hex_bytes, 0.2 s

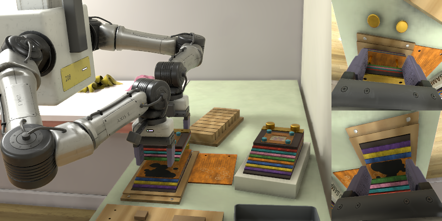R -55 443 982, 0 100 -2, -97 0 24, 70. L -6 444 1190, 0 100 -1, 97 0 -23, 71. Base. Camera 524, -2 30 95, 100 6 0

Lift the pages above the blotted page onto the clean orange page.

7F27C580180080080041681783A8068008008003FF800800800
